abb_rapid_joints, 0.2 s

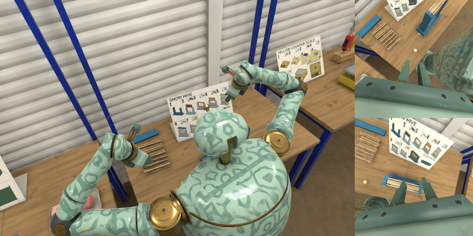R joints 120 68 -65 131 -137 144 -18, 386 -305 444, 44 -8 -90, 34 -91 25, 40. L joints 100 63 -38 136 -94 118 -26, 301 191 441, 16 -44 -88, -94 -34 0, 20. Torso joints 295. Base. Camera -218 306 1139, 64 -33 -70, -53 -84 -9
T_ROB_R: MoveAbsJ [120.4,67.9,-64.9,130.6,-137.1,144.4,-18.3], vmax, fine, tool0;
T_ROB_R: g_MoveTo 39.7;
T_ROB_L: MoveAbsJ [100.1,63.2,-38.2,136.1,-94.0,118.1,-25.9], vmax, fine, tool0;
T_ROB_L: g_MoveTo 20.4;
Set_torso [295.2];
Set_base [0.0,0.0,0.0];

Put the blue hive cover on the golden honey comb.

T_ROB_R: MoveAbsJ [120.4,68.1,-64.8,130.7,-137.0,144.4,-18.3], vmax, fine, tool0;
T_ROB_L: MoveAbsJ [100.2,63.2,-38.2,136.1,-94.0,118.2,-25.7], vmax, fine, tool0;
Set_base [3.1,-12.6,7.1];
